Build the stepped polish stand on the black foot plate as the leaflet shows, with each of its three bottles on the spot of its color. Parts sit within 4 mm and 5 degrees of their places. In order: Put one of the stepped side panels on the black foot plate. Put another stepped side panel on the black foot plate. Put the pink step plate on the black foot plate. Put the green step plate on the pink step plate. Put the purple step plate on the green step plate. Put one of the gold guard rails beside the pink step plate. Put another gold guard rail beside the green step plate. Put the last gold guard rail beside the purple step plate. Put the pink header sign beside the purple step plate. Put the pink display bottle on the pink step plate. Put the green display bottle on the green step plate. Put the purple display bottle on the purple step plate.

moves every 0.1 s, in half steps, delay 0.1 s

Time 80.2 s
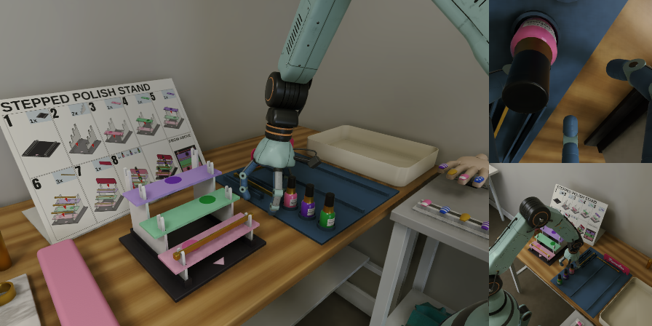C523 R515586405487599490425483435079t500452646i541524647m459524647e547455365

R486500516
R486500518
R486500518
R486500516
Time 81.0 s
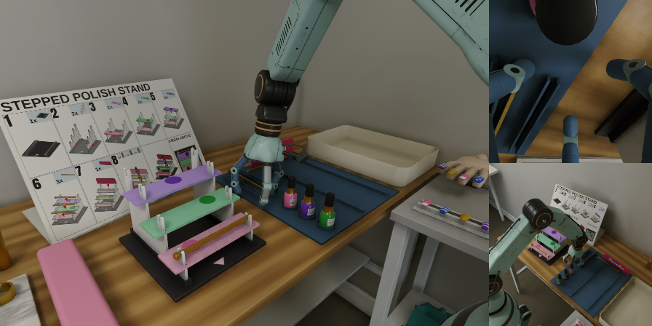C523 R509586412487599490425483436079t500452646i541524647m459524647e544459368

R486500516
R486500516
R486500516
R486500516
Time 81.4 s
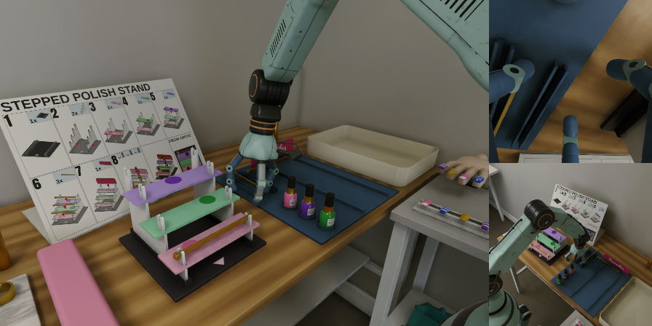C523 R506586415487599490425483436079t500452646i541524647m459524647e543462370

R486500518
R488500515
R488500515
R486500518
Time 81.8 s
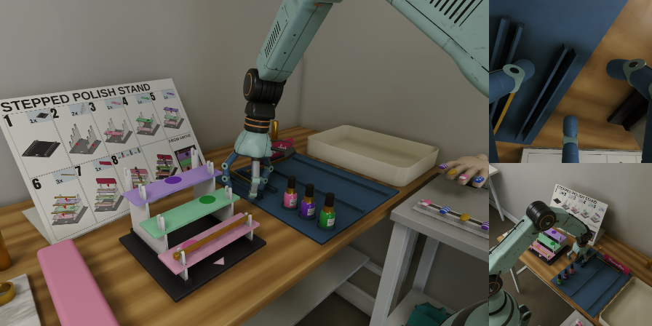C523 R503586419487599490425483436079t500452646i541524647m459524647e542464371

R486500516
R486500516
R486500516
R489500513
